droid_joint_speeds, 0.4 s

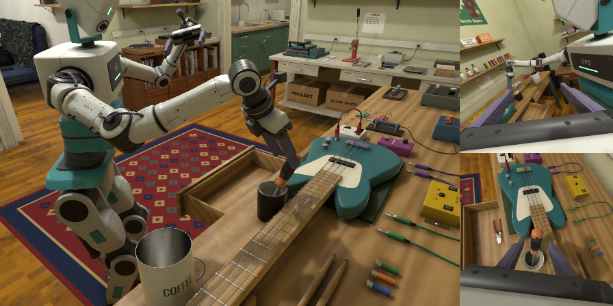R joints 77 53 -42 58 -106 89 -24, 639 -473 309, 47 19 -87, 37 -93 0, 64. L joints 55 38 -10 103 -53 89 -46, 390 109 501, -14 -97 -21, -95 19 -24, 128. Torso joints 370. Camera 403 -1170 696, 11 88 -46, 99 -13 -1

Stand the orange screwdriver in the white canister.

[-0.03, -0.07, -0.03, -0.09, -0.02, -0.08, -0.07, 0.50, 0.00, 0.00, 0.00, -0.01, 0.00, 0.00, 0.00, 0.00, 0.000]
